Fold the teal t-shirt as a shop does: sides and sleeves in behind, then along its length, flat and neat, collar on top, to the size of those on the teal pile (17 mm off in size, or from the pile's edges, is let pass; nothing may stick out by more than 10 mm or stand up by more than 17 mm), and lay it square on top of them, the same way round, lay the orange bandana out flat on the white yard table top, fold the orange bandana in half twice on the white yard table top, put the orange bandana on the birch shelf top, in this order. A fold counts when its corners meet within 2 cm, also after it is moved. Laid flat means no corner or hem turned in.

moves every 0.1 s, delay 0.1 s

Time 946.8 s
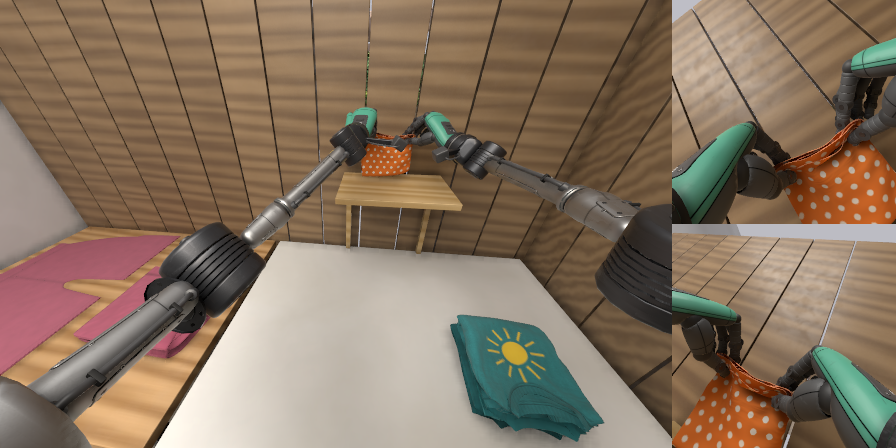C531 R550523417455541580491409541000t516537625i522552626m506553626r488547621l472549609e578529287 L524523420525553581488585449000t517462625i521447626m509448626r488453621l472451610e459545304

hold
hold
R500499499
hold
hold
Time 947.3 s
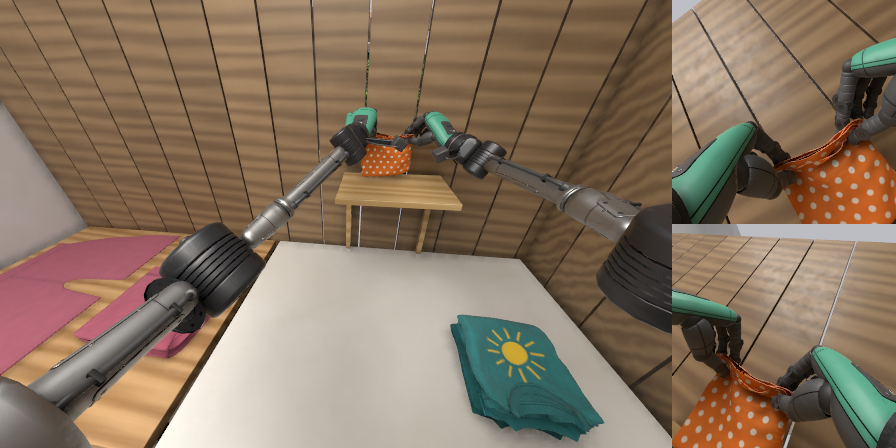C531 R550523417455541580491409541000t516537625i522552626m506553626r488547621l472549609e578529287 L524523420525553581488585449000t517462625i521447626m509448626r488453621l472451610e459545304

hold
R500500499 L500500499
R499501498 L499501498
R499503497 L499503497499500500500
R500504496499500500500 L499504496
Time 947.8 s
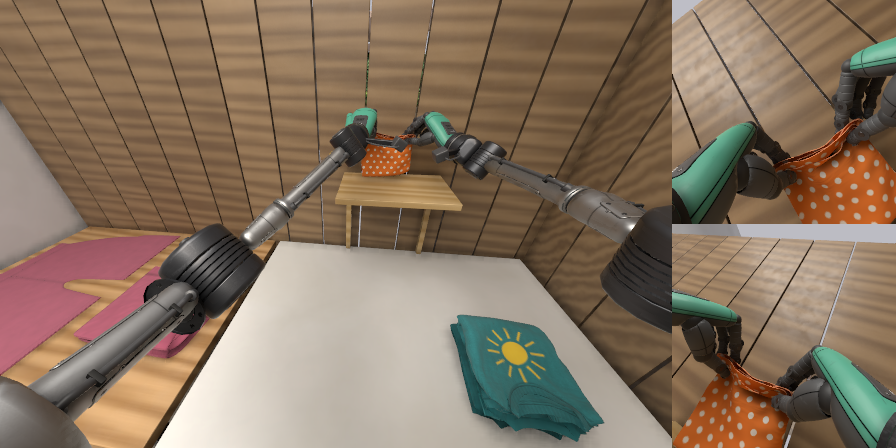C531 R550523416455540580491409541000t516537625i522552626m506553626r488547621l472549609e579530286 L523523420525553581488585449000t517462625i521447626m509448626r488453621l472451610e459545304

R500505495 L500504495
R499505494499500500500 L500505494
R499507494499500500500 L499507493499500500500
R499508493499500500500 L499508493498500500500
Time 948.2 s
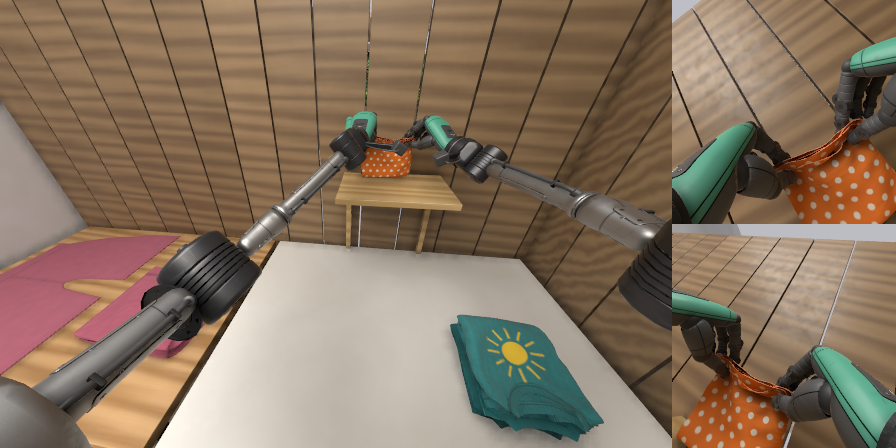C531 R550525414455541579491410542000t516537625i522552626m506553626r488547621l472549609e583531285 L523526418525554581488584448000t517462625i521447626m509448626r488453621l472451610e457548304

R499508492498500500500 L499508493
R499508491 L499508492498500501500
R499509492498500500500 L499508492e491507500
R498509492498500501500 L499509492498500500500e491507499
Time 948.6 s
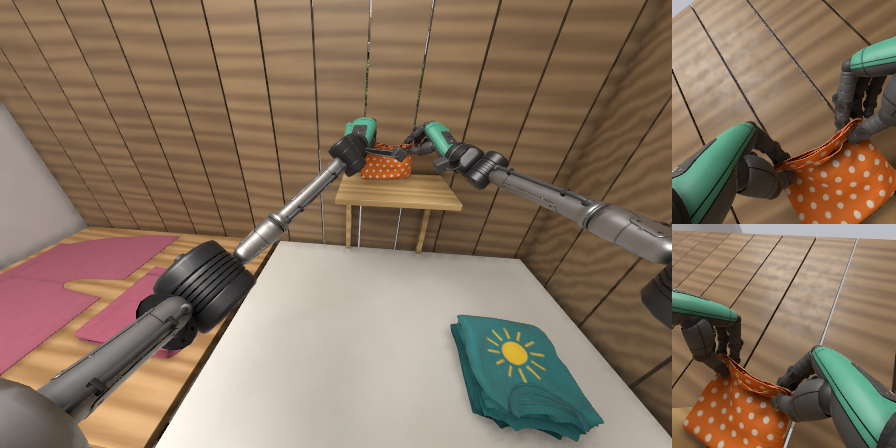C531 R550529411455543578491411544000t516537625i522552626m506553626r488547621l472549609e588533282 L523529415524556579487583446000t517462625i521447626m509448626r488453621l472451610e455552304

R498509492 L498509492498500500500
R498508491498499500500 L499508492498500500500
R499509491498500500500 L499509492498500500500
R499508491498500500500 L499509492498500500500
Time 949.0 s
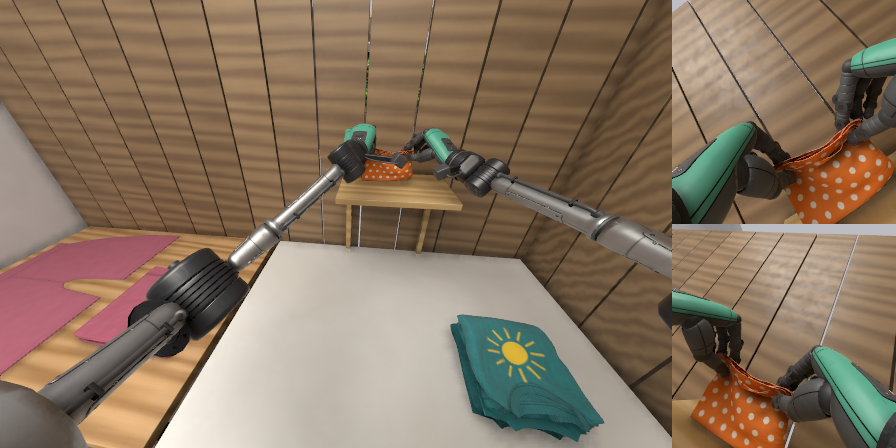C531 R549532408455545577491412546000t516537625i522552626m506553626r488547621l472549609e592536280 L522533412524558578487582444000t517462625i521447626m509448626r488453621l472451610e452555303

R499509492498500501500 L498508491498500501500
R499508492 L499508491498500501500
R499508492498500500500 L499508492498500500500
R499508491497500500500 L499508492498500500500
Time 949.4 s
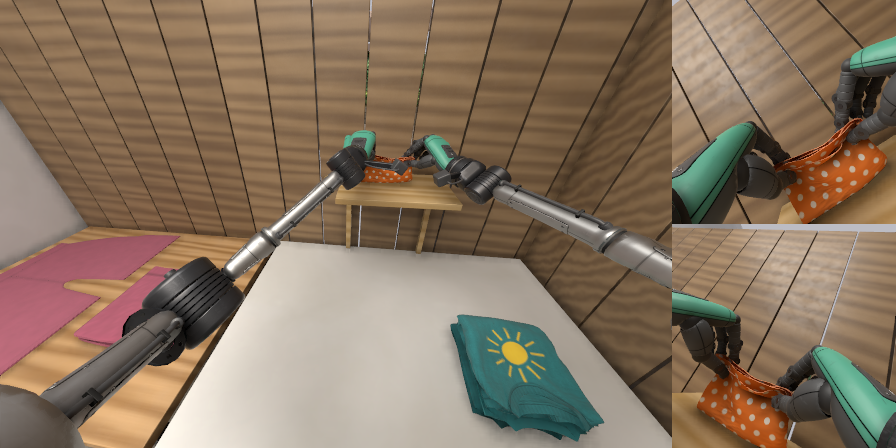C531 R549536405455546576492413548000t516537625i522552626m506553626r488547621l472549609e596540277 L522536408524560576487580442000t517462625i521447626m509448626r488453621l472451610e449558302

R498507491 L498508492497500500500
R498509491497500501500 L499507491497500500500
R498508491497500501500 L499508491497500501500
R499508491497500500500 L499508491497500501500
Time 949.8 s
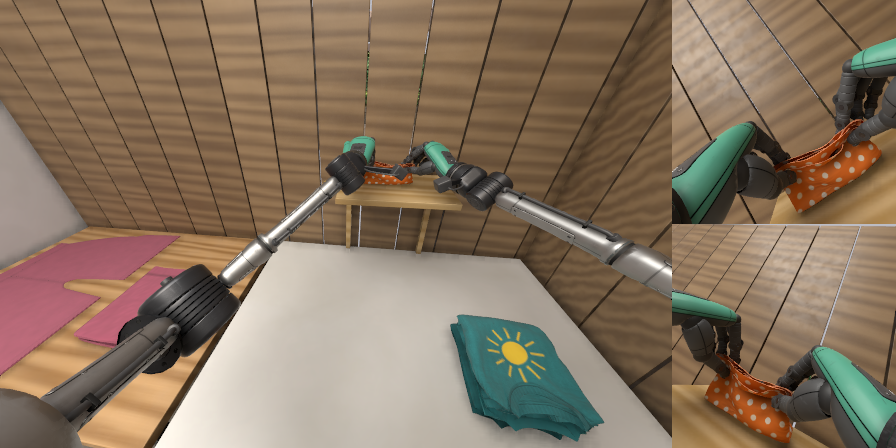C531 R548540401455549574493415552000t516537625i522552626m506553626r488547621l472549609e599543275 L521540405524563574487578439000t517462625i521447626m509448626r488453621l472451610e447561301

R499507491497499500500 L499508491497500501500
R498507491497499500500 L499508491497500500500
R499507491497500501500 L498507491497500500500
R498508491497500500500 L498506492497500500500
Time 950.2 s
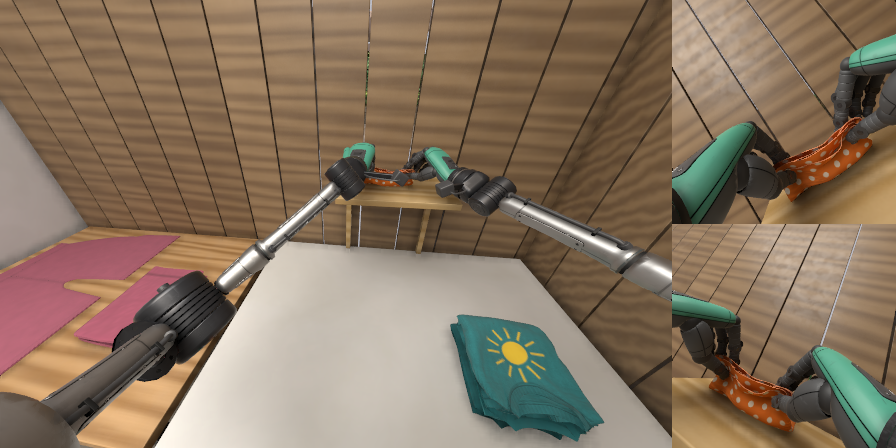C531 R548543398454552572492417555000t516537625i522552626m506553626r488547621l472549609e601544273 L521543401523566572486575435000t517462625i521447626m509448626r488453621l472451610e446563300

R498506492497500500500 L499506492497500501500
R499505492497500500500 L499506492497500501500
R499505492497500501500 L499506493497500501500
R499505493497500501500 L499505493497500500500
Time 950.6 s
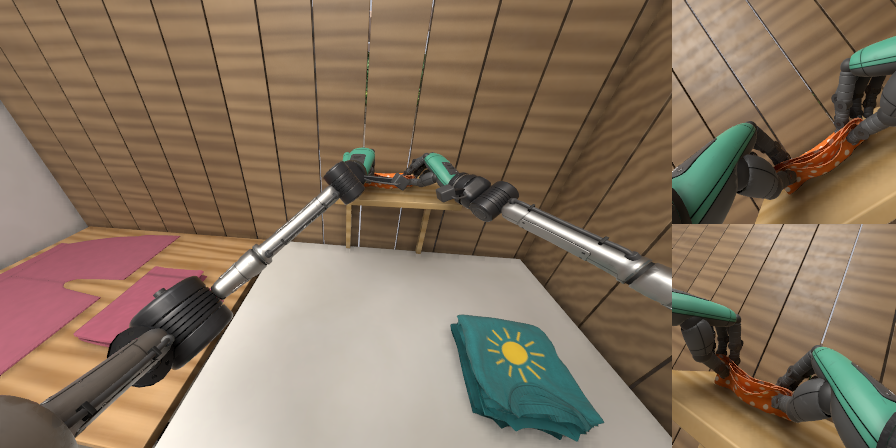C531 R547546394454555570493419559000t516537625i522552626m506553626r488547621l472549609e603547270 L520546398522569569485572433000t517462625i521447626m509448626r488453621l472451610e444565299

R499505494 L499504494
R499503494498500500500 L499503494498500500500
R499503494 L499503495e496499500
R499503495498500500500 L499503495498500500500
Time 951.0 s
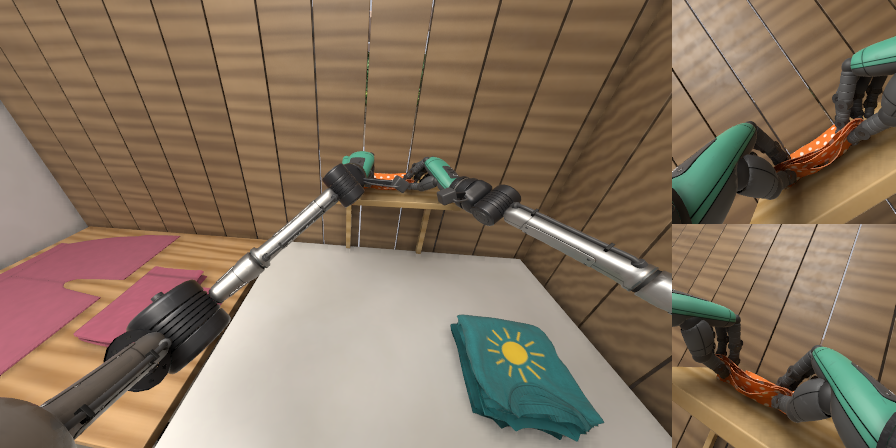C531 R547548392454557568494421561000t516537625i522552626m506553626r488547621l472549609e604549268 L520548396523571567485570430000t517462625i521447626m509448626r488453621l472451610e443566299

R499503496 L499502496
R499502497 L499502496498500500500
R500501497499500500500 L500502497
R500501497 L500501498
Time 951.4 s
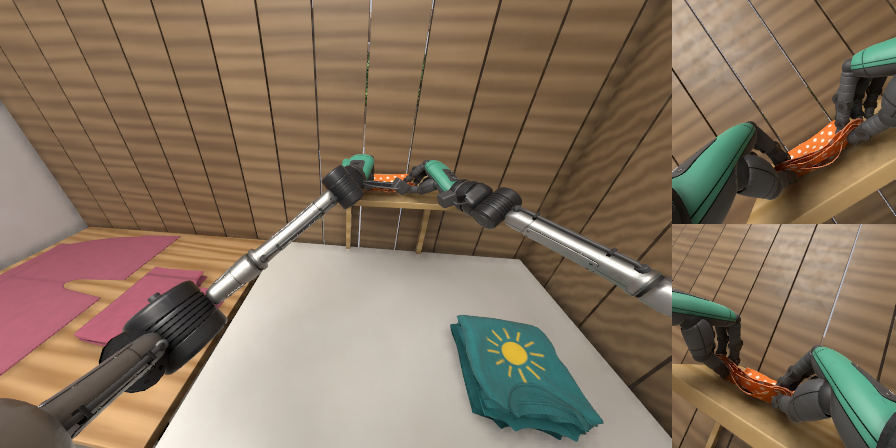C531 R547549390454558567494422562000t516537625i522552626m506553626r488547621l472549609e605550267 L520549394523572565485569429000t517462625i521447626m509448626r488453621l472451610e442566299

hold
hold
hold
R500500501t504538480i497480490m499490494r499502501l499502500
Rt501517492i499499499m498502498r499508501l498510501 L500501499
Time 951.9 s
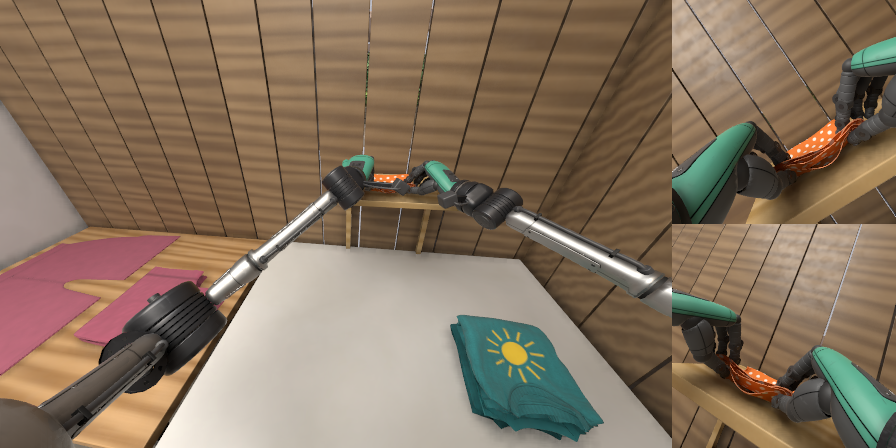C531 R547549390454558567494423563000t516537625i522552626m506553626r488547621l472549609e606550267 L520550394523572565485569429000t517462625i521447626m509448626r488453621l472451610e442567299

R499500501t500491498i499516500m499515499r499519501l499522501
R499499502t500481500i499520500m500518500r500521500l500523500 L499502499
R499498502t500475501i499520499m500518500 L499502499
R499497502t499486501i500511499m500509500r501509499l501508499
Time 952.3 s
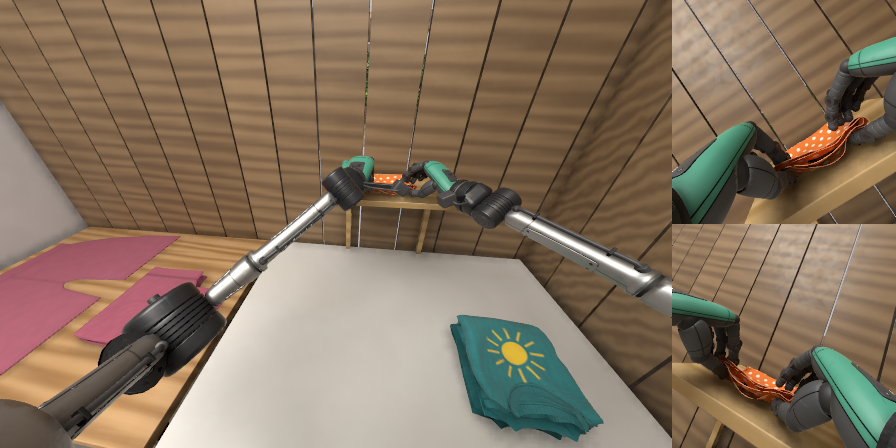C531 R546549391454558567494423563025t515528624i521568626m504569625r487567622l471571610e605549268 L520550394522572565485569429000t517462625i521447626m509448626r488453621l472451610e441567298

Rt499492500r501506499l501504499 L500501499
R500500502t499494500 L501501500
R500499502t500494500
R500499502t500494500 L500501500
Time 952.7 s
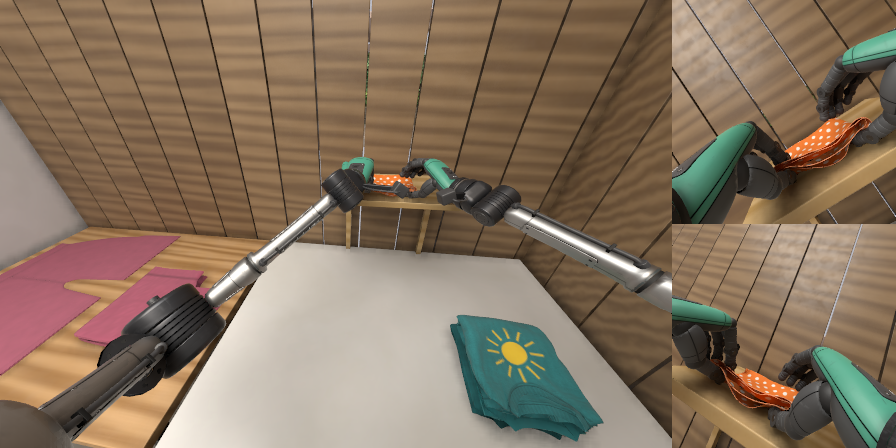C531 R546548391454558567494422563038t515521624i521575625m504575625r488574621l472576609e605548268 L520551393522572565485569429000t517462625i521447626m509448626r488453621l472451610e441567298

R500498501t499494501
R500498500
R500497498
R501497497
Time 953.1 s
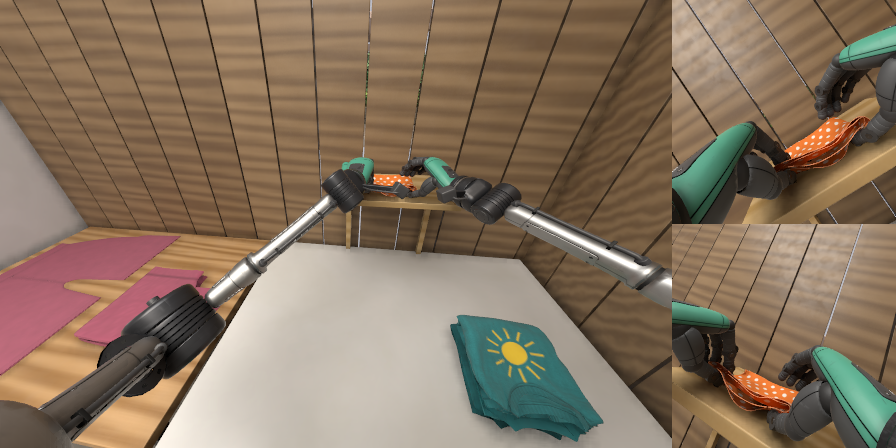C531 R546548391454558567494423563041t515518624i521575625m504575625r488574621l472577609e605547269 L520551393523572565485569429000t517462625i521447626m509448626r488453621l472451610e441568298

R502498495
R502498493t500498500
R502499492t500500501
R502500492t500502500
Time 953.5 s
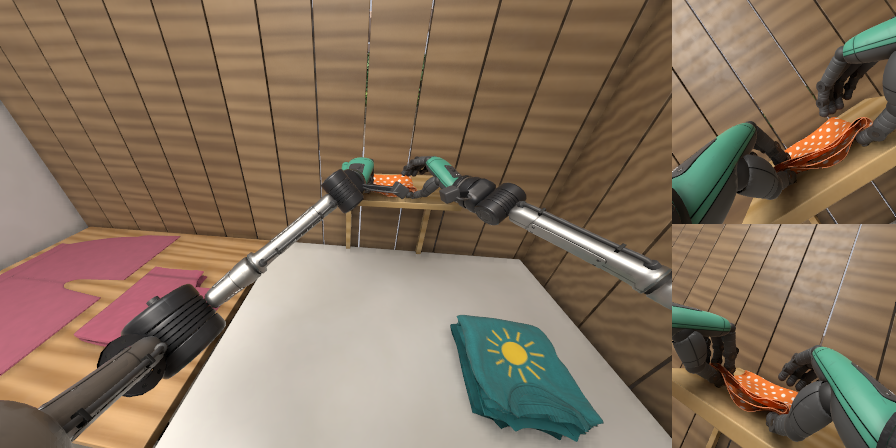C531 R547547389454558567494423563044t515515625i521575625m504575625r488574621l472577609e606548267 L520551393523572565485569429000t517462625i521447626m509448626r488453621l472451610e441567298

R502500491t500503500
R503500491
R503499490
R502499490t500501500
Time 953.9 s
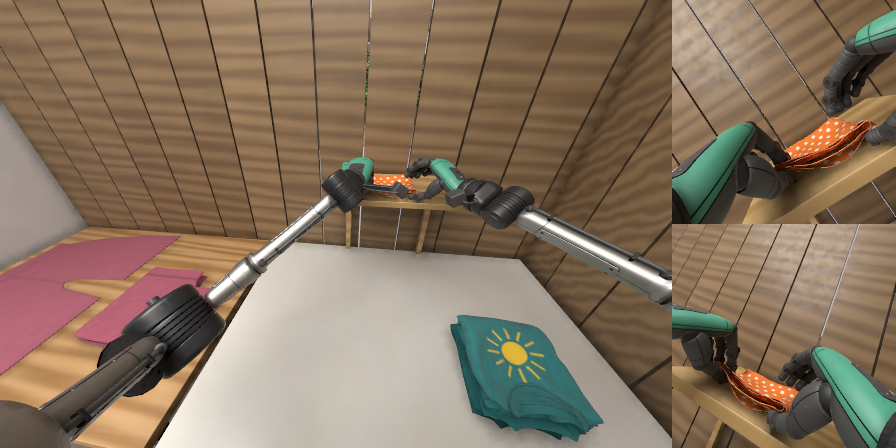C531 R548547386454558567494423563041t515518625i521575625m504575625r488574621l472577609e608550264 L520551393523572565485569429000t517462625i521447626m509448626r488453621l472451610e441568298

R502499490
R502499490
R502499489499500498500
R502498489499500496500
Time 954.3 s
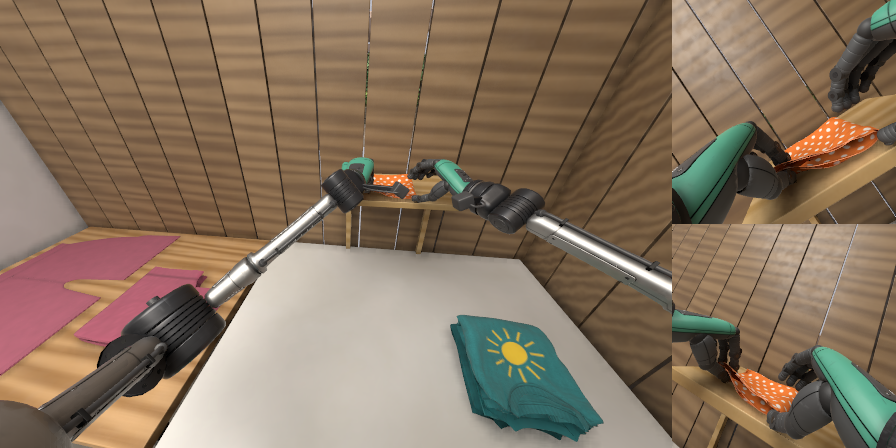C531 R549547382454558567494423563041t515519625i521575625m504575625r488574621l472577609e610551261 L520551393523572565485569429000t517462625i521447626m509448626r488453621l472451610e441568298

R502496489499500495500
R502495490498500495500
R502494490498500494500
R502493491498500494500
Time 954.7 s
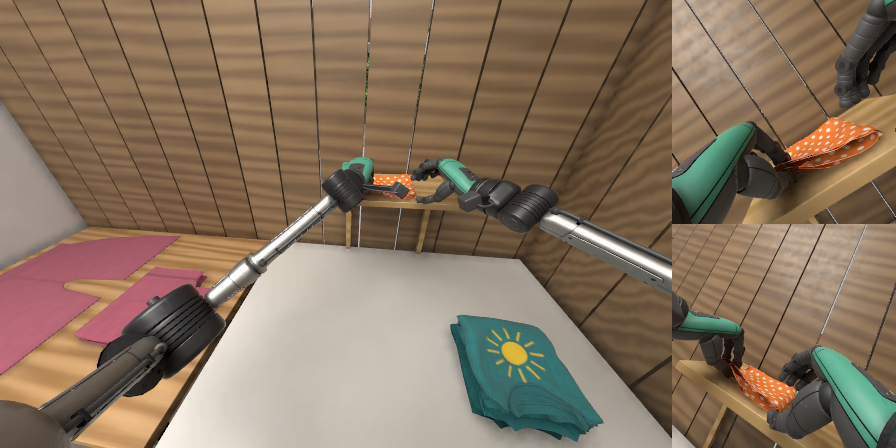C531 R550545377458563566489425565041t515519625i521575625m504575625r488574621l472577609e613548258 L520551393523572565485569429000t517462625i521447626m509448626r488453621l472451610e441568298

R501492491499500494500
R501490492499500495500
R502488492498500495500
R502486493498500495500
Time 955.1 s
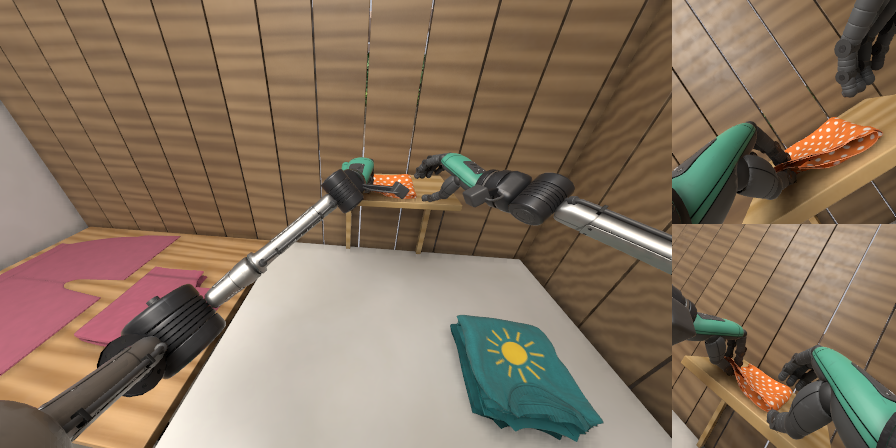C531 R551542374464567565483427566041t515519625i521575625m504575625r488574621l472577609e616544256 L520551393522572565485569429000t517462625i521447626m509448626r488453621l472451610e441568298

R502487494499500494500
R500489495499500494500
R500490496498500494500
R500492496498500494500
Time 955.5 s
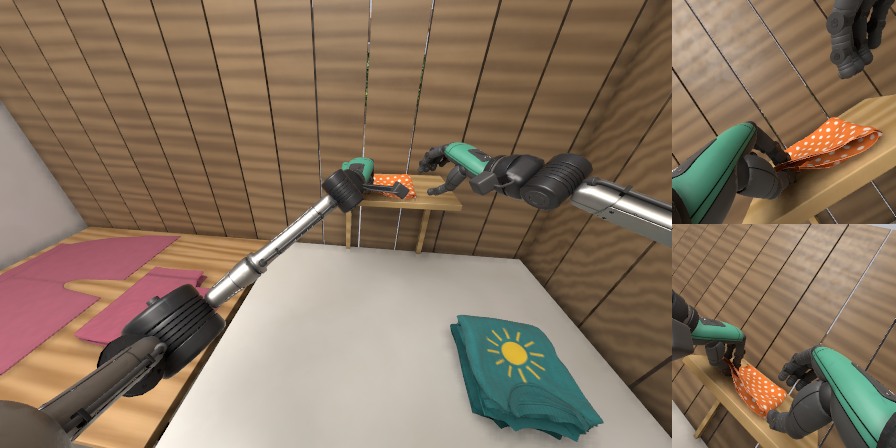C531 R552538371469571564477430567041t515519625i521575625m504575625r488574621l472577609e617538255 L520551393522572565485569429000t517462625i521447626m509448626r488453621l472451610e441568298

R500493497499500495500
R500495498499500495500
hold
R500498500
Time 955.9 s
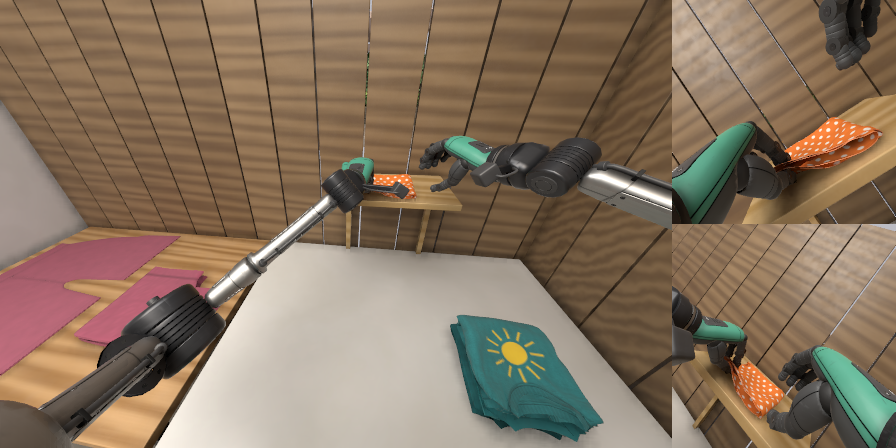C531 R552535370475574562472433569041t515519625i521575625m504575625r488574621l472577609e617535255 L520551393522572565485569429000t517462625i521447626m509448626r488453621l472451610e441568298

hold
hold
L500499501t503465482i497522490m496511494r499498501l500498500
L501499502t500485493i499506497m496499498r499488501l498491501
L501499503t499510499i499486499m497484499r499479501l499479501
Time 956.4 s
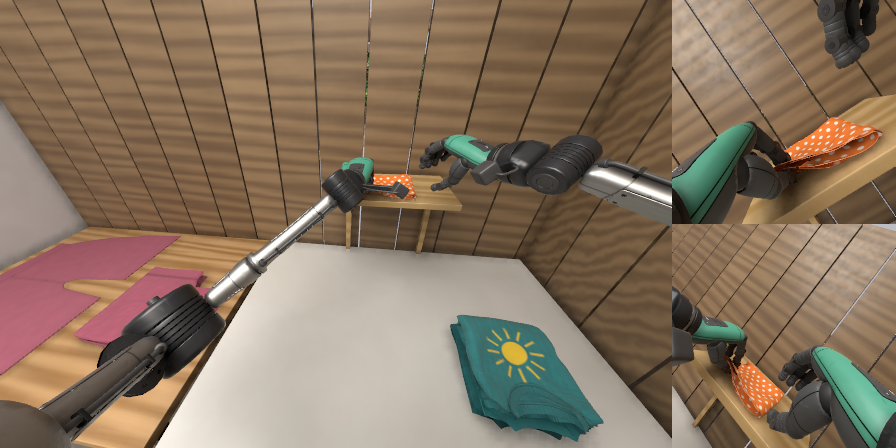C531 R552535370475574562472433569041t515519625i521575625m504575625r488574621l472577609e617535255 L520551393522572565485569429000t517462625i522447626m507448626r488453622l472451610e441567298

L501499503t499519500i499479499m499480500r500475501l500477500
L500498502t499523500i499478499m500483499r501485499l501485499
L500497502t499516501i500488500m500490500r501492499l502493499
L500499502t499513501i500497500l501495499
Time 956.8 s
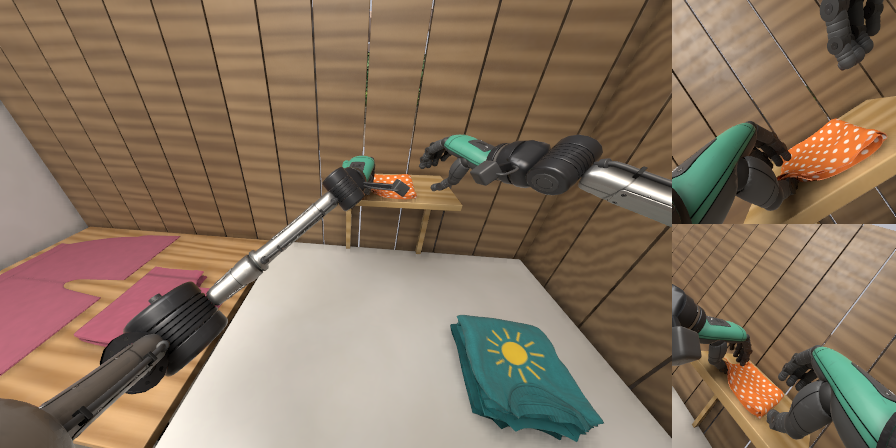C531 R552535370475574562472433569041t515519625i521575625m504575625r488574621l472577609e617535255 L520550394523572565485569429028t516472623i521429625m504430626r487428623l471428610e442567299

L500500502t499512501
L500501502t499512501
L500500502
L500500501t498511501
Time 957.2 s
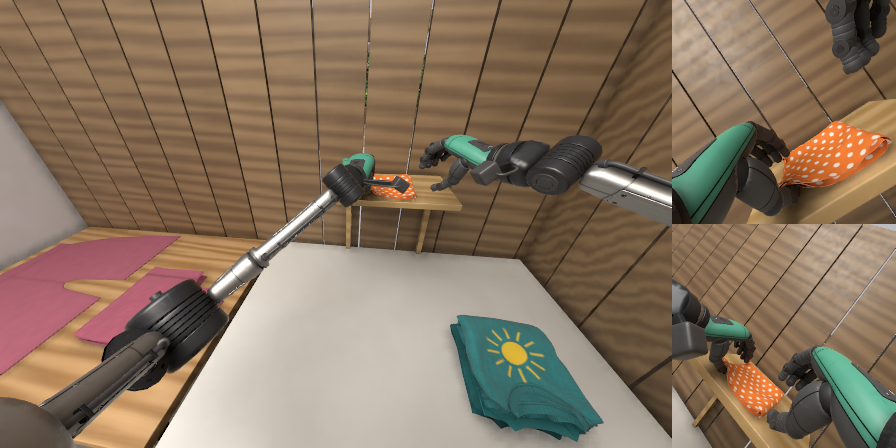C531 R552535370475574562472433569041t515519625i521575625m504575625r488574621l472577609e617535255 L520549395523572565485569429038t516478624i521426625m504426625r488425622l472423609e443566299

L500500500
L499500499
L499500497
L498500496
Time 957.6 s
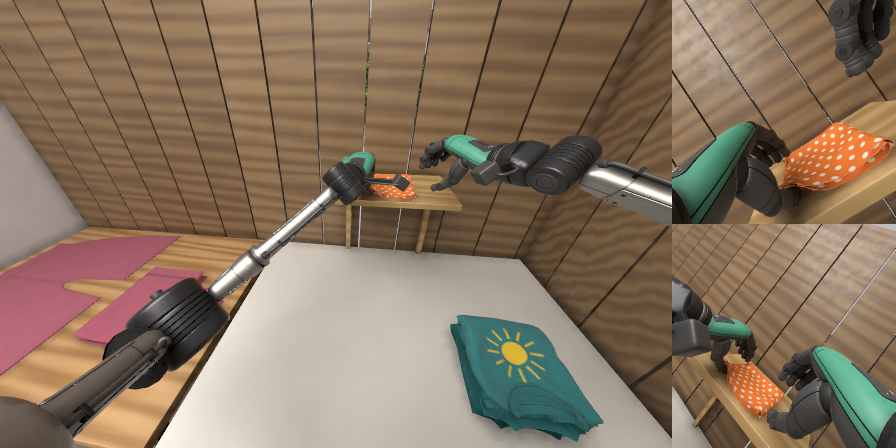C531 R552535370475574562472433569041t515519625i521575625m504575625r488574621l472577609e617535255 L520548395523572565485569429041t515482624i521426625m504426625r488425622l472423609e443565299

L498501494
L498501493
L498502493t499504501
L498502492
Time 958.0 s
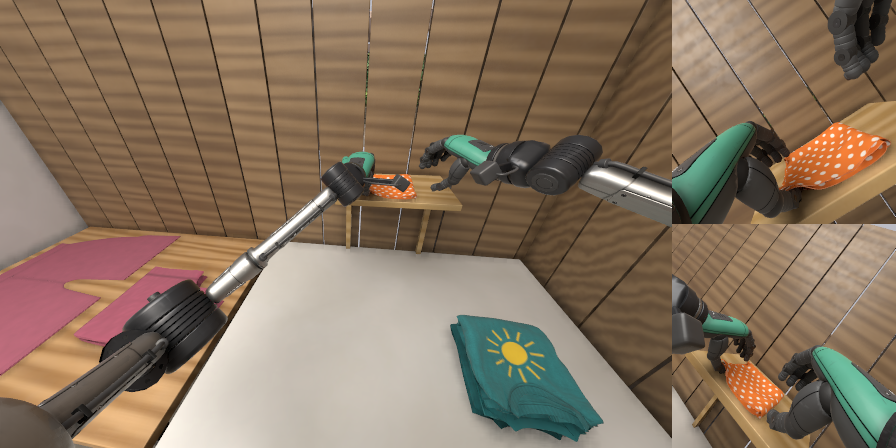C531 R552535370475574562472433569041t515519625i521575625m504575625r488574621l472577609e617535255 L520548393523572565485569429043t514484624i521426625m504426625r488425622l472423609e442566299

L498502492t500503501
L498501491t500504500
L498501490t500504500
L497502489t500503500
